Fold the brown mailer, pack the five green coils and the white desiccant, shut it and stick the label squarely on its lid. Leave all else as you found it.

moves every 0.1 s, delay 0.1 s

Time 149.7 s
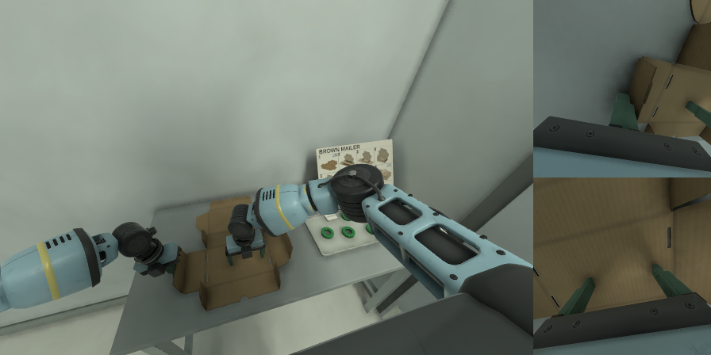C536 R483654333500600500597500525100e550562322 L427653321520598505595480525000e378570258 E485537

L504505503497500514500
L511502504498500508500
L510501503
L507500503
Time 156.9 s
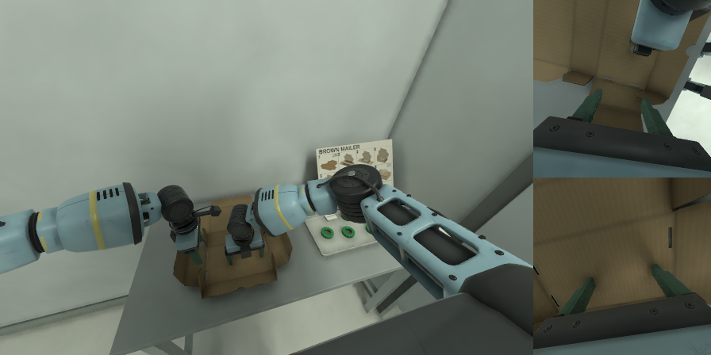C536 R483654334500600501597500524099e549563322 L447631331505600501526499403075e394555277 E485537

L489513540
L493511524
L497505509501500501500
hold
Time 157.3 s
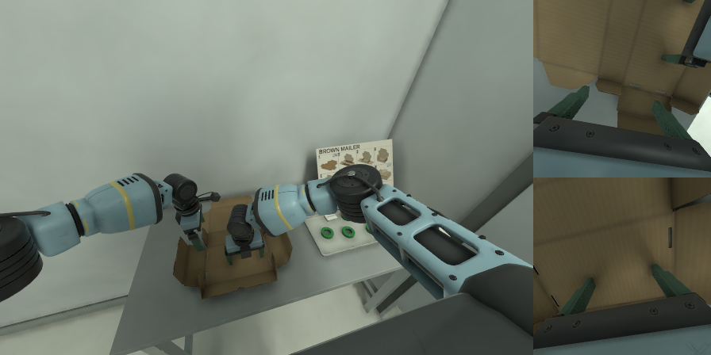C536 R483654334500600501597500524099e549563322 L442635347505600500526499403110e404559282 E485537

hold
hold
hold
L499502502
L499502503
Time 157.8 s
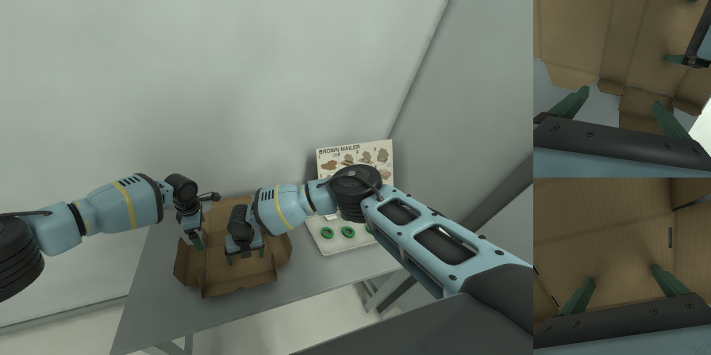C536 R483654334500600501597500524099e549563322 L442635347504600501526500403110e404558282 E485537

L499502502
hold
hold
hold
L500514501
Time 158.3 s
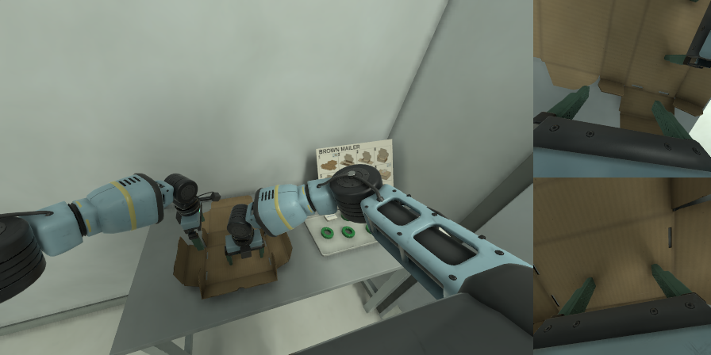C536 R483654334500600501597500524099e549563322 L442635347504600501526500403110e404559282 E485537

L500526501
L500530499
L501524498
L501517495
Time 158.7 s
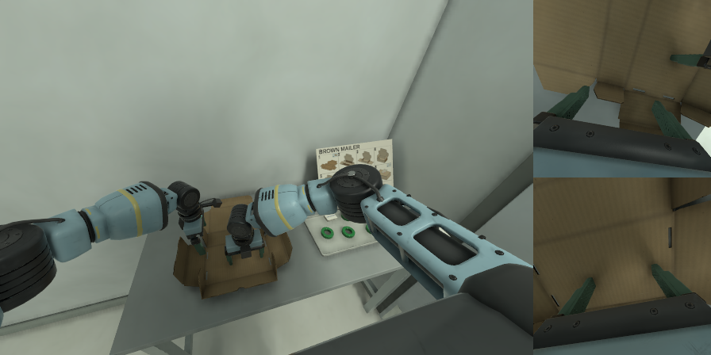C536 R483654334500600501597500524099e549563322 L442643347504600501526500403110e406564282 E485537

L502509493e496500498
L502503491e495496498
L503499490
L503497490
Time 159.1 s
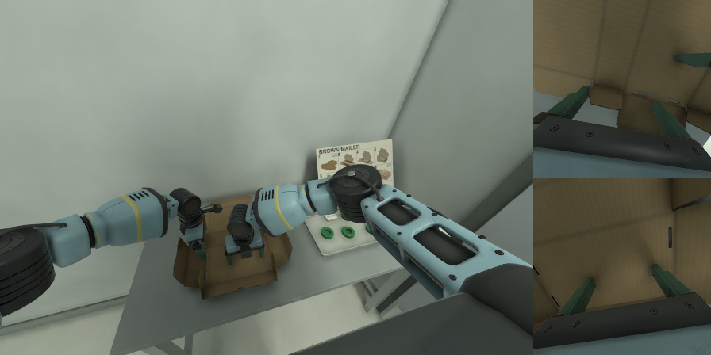C536 R482654334500600501597500525099e549563322 L443646346504600503526502404110e405564282 E485537

L503496489
L503492488494500498500
L504489486491500497500
L505488482488501497500
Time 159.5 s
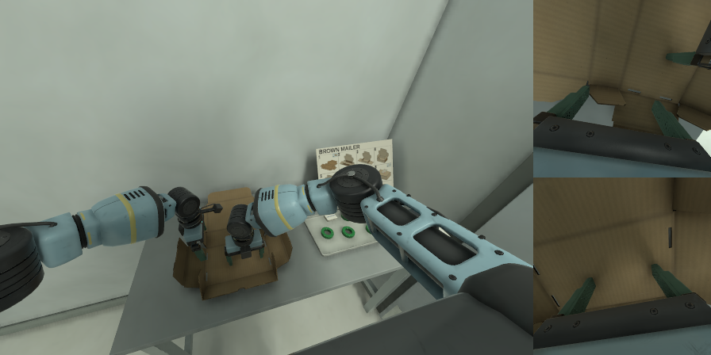C536 R482654334500600501597500525099e549563322 L443643343505600502526500404110e402562281 E485537

L505488479487501497500
L505491477486500497500
L506494476487500497500
L506499475490500498500
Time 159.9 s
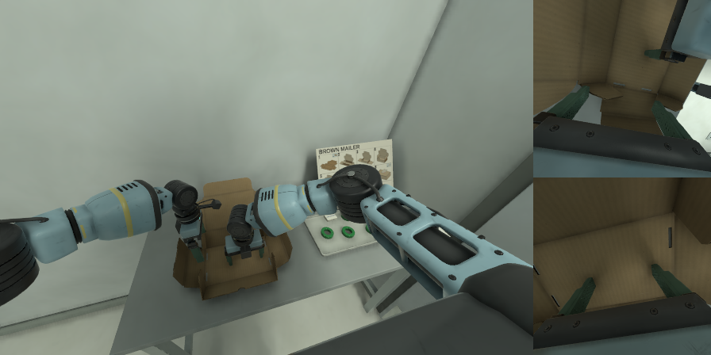C536 R482654334500600501597500526099e549563322 L445637336509599488526486404110e401560281 E485537

L506504475e492499496
L505508477
L504510480
L504510483498501499500
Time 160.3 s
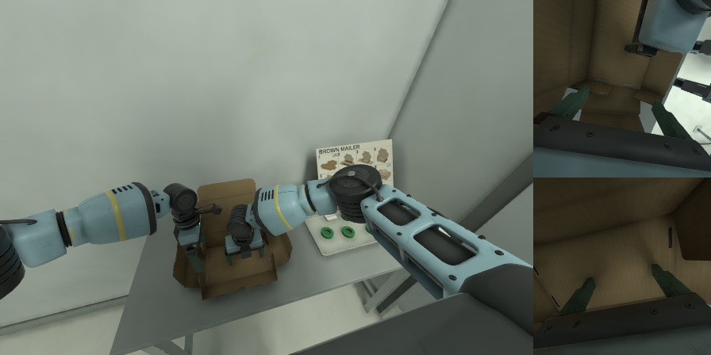C536 R482654334500600501597500526099e549563322 L448636327510598482526480406110e398559279 E485537

L503509485499501500500
L503509487501500501500
L503510487503500501500
L502512489505501501500
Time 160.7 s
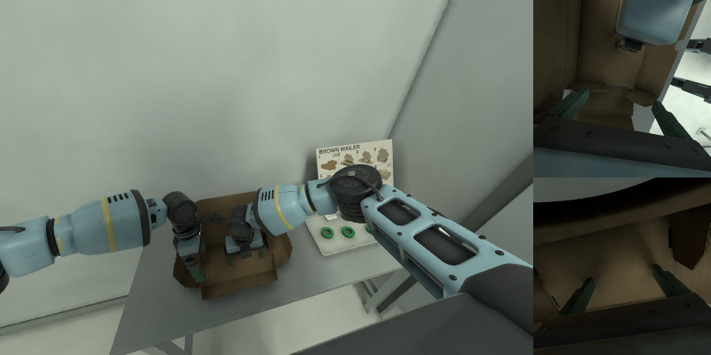C536 R482654334500600501597500526099e549563322 L449637322509599486526484405110e394559277 E485537

L501512492505501502500
L500509497500500501500
L497507506496500499488
L496507509496500498500
